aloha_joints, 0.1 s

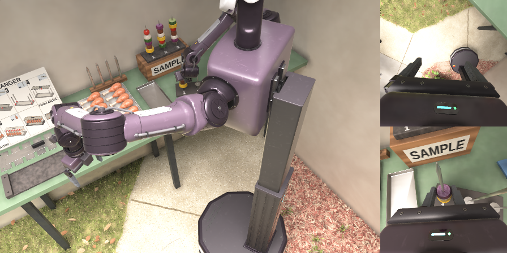R joints 72 47 -117 91 -38 -57 -16, 540 -336 105, 55 -44 -71, -62 -78 0, 39. L joints -39 122 17 100 -60 20 121, 452 430 293, 0 0 -100, 0 -100 0, 110. Torso joints 946. Base. Camera -237 761 1245, 37 -54 -76, -86 -50 -7
[-0.678, 2.129, 0.293, 1.742, -1.041, 0.343, 2.108, 1.00, 1.253, 0.815, -2.037, 1.587, -0.671, -0.994, -0.282, 0.35, 0.946, 0.000, 0.000, 0.000]

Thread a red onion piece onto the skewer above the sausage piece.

[-0.678, 2.129, 0.294, 1.742, -1.041, 0.343, 2.108, 1.00, 1.253, 0.815, -2.037, 1.587, -0.671, -0.994, -0.282, 0.49, 0.946, 0.000, 0.000, 0.000]
